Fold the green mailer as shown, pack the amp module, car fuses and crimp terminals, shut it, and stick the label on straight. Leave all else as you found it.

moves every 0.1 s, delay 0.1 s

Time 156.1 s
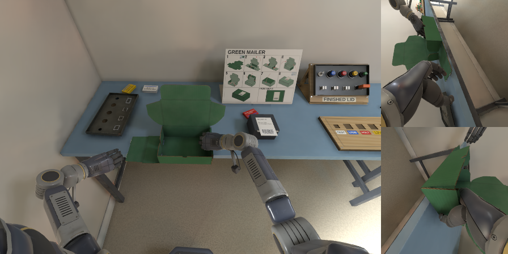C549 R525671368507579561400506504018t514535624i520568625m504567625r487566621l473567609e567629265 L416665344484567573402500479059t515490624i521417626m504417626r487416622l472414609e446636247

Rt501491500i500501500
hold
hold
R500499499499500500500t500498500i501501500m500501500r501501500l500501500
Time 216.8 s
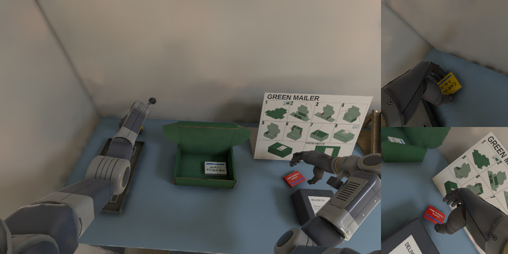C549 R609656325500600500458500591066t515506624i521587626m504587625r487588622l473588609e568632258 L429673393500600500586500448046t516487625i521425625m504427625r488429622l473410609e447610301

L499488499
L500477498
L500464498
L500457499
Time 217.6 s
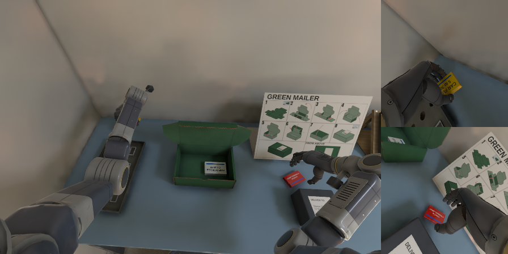C549 R609656325500600500458500591066t515506624i521587626m504587625r487588622l473588609e568632258 L429656393500600500586500448046t516487624i521425625m504427625r488429621l473410609e446611300

R499515500 L503496482500505500500t499488499r500501500
R499530500500501500500 L507491464500510500500
R499533499t500505500i500496500m500495500r500495500l499498500 L510490454500512500500
R500528498l499498500 L513489450500514500500
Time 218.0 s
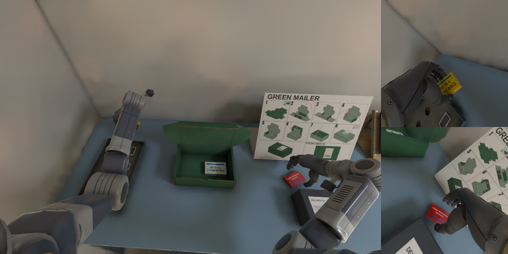C549 R609665325500600500459500591066t515507624i521587626m504587625r487588622l473588609e566632256 L431654384500600500580500441046t515487624i521425625m504427625r488429621l473410609e445618292

R500521499t500505500i500496500m500495500l499499499 L516490448500516500500
R500512500t500505500i500496500m500495500r500495500l499502499 L520490448499517500500
R499505500t500504500i500496500m500495500r500495500l499503498 L525491451499518500500
R499501499t500504500i500496500m500495500r500495500 L528492455499518500500
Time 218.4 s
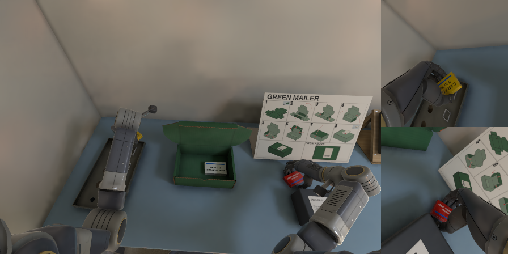C549 R609673325500600500459500591053t515513624i521582626m504580625r487581622l473583611e565633255 L439649362500600501564501423046t515487624i521426625m504427625r488429621l473410609e445630272

Rt500504500i500495500m500495500r500495500l499508498 L531493461499519500500
Rt500504500i500495500m500495500r500494500 L535495470500520500500
Rt500504500i500495500m500495500r500494500 L538497479500520500500
Rt500499500i500494500m500501500r500494500 L541499487499519499500
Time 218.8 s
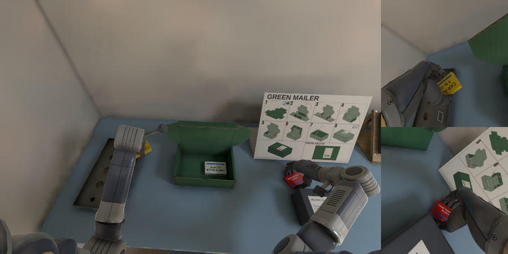C549 R608673325500600500459500591044t515516624i521577626m504575625r487575622l472590609e565633255 L453647347499600501539501408046t515487624i521426625m504427625r488429621l473410609e447635257

Ri500494500m500501500r500500499 L544500492499519499500
Rt500501500i500498500m500499500r500499499 L549501494500519500500
Rt500507499i500498499m500497499 L553501494500519500500
Rt500512499i500496499m500496500 L555501494500519500500
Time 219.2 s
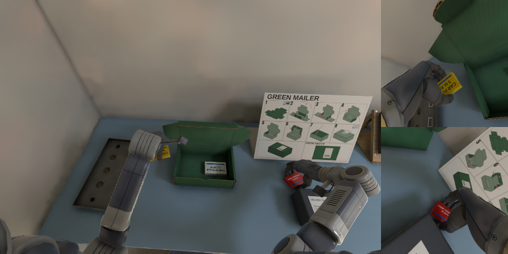C549 R609673325500600500459500591044t515515625i521574626m504574625r487573621l472591609e565633255 L474647343499600500510500401046t515487624i521426625m504427625r488429621l473410609e448635255

Rt500514498i500494499m500497499l500499500 L554503494500517499500
Rt500512498 L552507495500513499500e502497516
Rt500512498i500493499m500496499r501498500 L546515496500508499500
Rl500498500 L534526497
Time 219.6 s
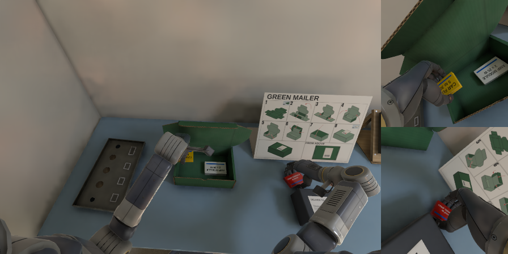C549 R608673325500600500459500591042t516517624i521574626m504574625r487573621l472589609e565633255 L498650341500600500487500401046t515487624i521426625m504427625r488428621l473410609e449634261

R500494499 L521535497
R499484499 L508541498
R499470500 L500538499
R499458500l500499500 L498528499
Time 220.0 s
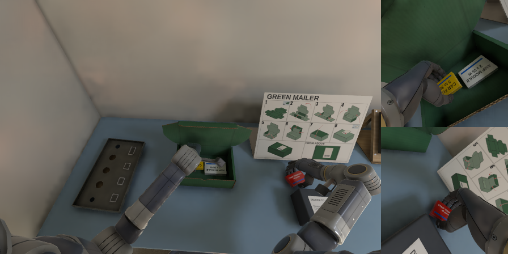C549 R608668325500600500459500591041t516517624i521574626m504574625r488573622l472587609e565633255 L506666340500600500486499401046t515487624i521426625m504427625r488428621l473410609e449634260

R499461499 L498516499t500493500i500504500m500502500
R499479499 L499506499t500499500i500501500m500501500r500501500
Rl500499500 L499501499t500501500i500499500m500499500r500498500l500499500
Lt500502500i500497500m500497500r500497500l500497499
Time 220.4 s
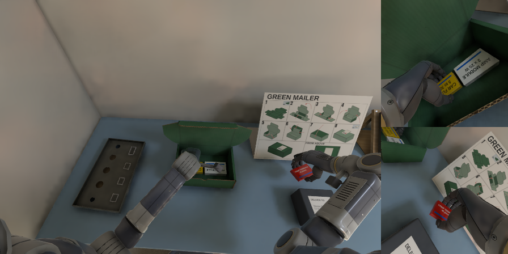C549 R608656325500600500459500591041t516517624i521574626m504574625r488573622l472586609e567632258 L506672341500600500486500401048t515488625i521425626m504427626r488428622l473410609e449635257

Lt500503500i500496500m500496500r500495500l500496498
Lt500506500i500491500m500490500r500490500l500493497
Rl500499500 Lt500509500i500487500m500486500r500485500l500492497
Lt500505500r500487500l499493497
